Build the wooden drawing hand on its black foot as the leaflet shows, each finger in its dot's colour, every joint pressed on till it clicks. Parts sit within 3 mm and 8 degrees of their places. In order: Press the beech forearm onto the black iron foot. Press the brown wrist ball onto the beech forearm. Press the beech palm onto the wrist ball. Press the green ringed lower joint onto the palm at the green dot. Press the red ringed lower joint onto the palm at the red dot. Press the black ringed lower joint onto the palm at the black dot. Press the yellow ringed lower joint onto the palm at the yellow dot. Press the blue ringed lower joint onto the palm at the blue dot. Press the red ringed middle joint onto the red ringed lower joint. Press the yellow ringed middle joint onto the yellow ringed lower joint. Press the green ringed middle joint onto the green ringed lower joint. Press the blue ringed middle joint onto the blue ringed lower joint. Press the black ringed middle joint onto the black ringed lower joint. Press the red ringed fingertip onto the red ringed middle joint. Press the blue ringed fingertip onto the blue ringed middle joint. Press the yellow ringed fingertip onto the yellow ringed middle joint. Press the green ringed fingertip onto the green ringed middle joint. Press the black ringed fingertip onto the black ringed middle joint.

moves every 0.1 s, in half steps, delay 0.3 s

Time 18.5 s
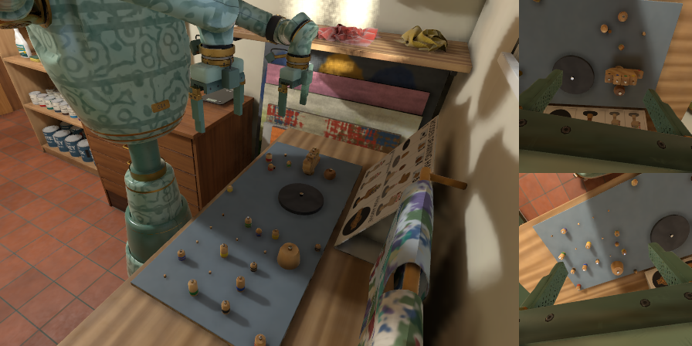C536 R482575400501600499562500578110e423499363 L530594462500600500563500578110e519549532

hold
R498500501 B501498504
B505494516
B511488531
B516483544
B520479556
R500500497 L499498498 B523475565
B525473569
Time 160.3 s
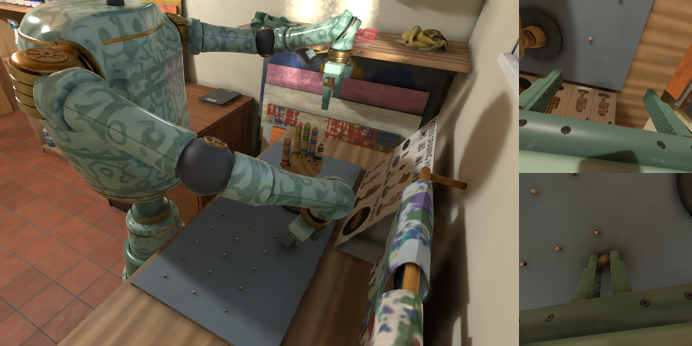C536 R526650381468591526562500578014e481569346 L561592473499600500549500587110e510557519

R500500500
R500506500
R498510501
R498510501
R499510498
R500498500
hold
R500500500
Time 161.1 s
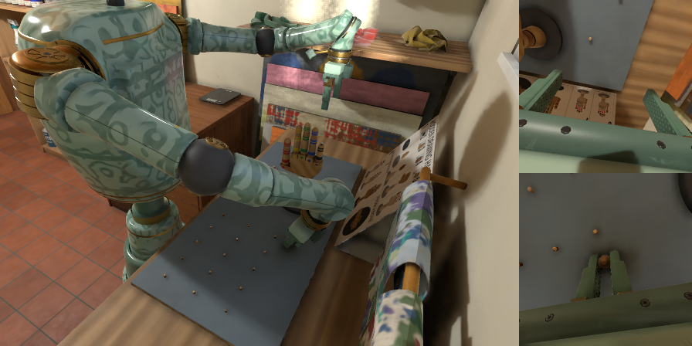C536 R526652381468591526562500578014e481570347 L561592473499600500549500587110e510557519

hold
hold
hold
R499500498500500500521
hold
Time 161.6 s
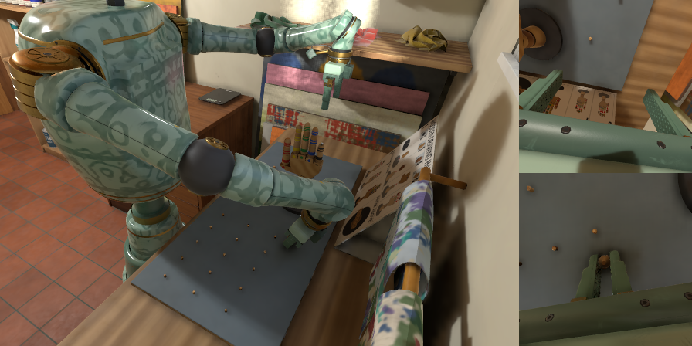C536 R526652381468591526562500578014e481570347 L561592473499600500549500587110e510557519

hold
hold
R498498501
R498488501
R500474500
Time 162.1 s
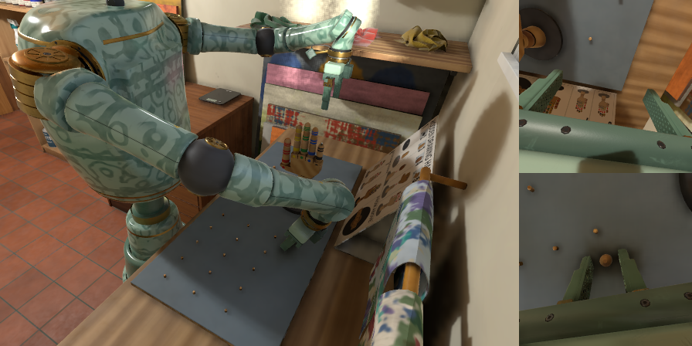C536 R526652381468591526562500578035e481570347 L561592473499600500549500587110e510557519

R500462500
R500456500
R498466501
hold
hold
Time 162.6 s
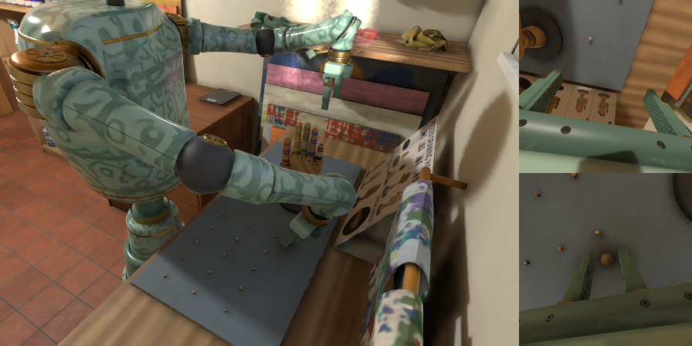C536 R526647381469591526562500578035e481567345 L561592473499600500549500587110e510557519

hold
R491490502500498497500
R482480503497496492500
R471466504492494489500
R462452506490494487506
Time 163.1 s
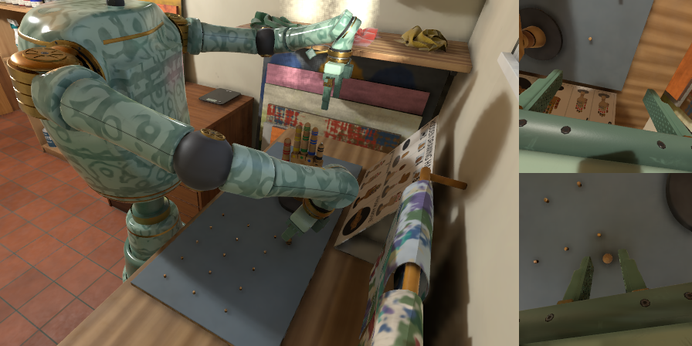C536 R526643382468591526562500578035e481564342 L561592473499600500549500587110e510557519

R462440506488492484500
R468436507487490482500
R494444502487490482500
R525464496487492482500
R542506493487490482500
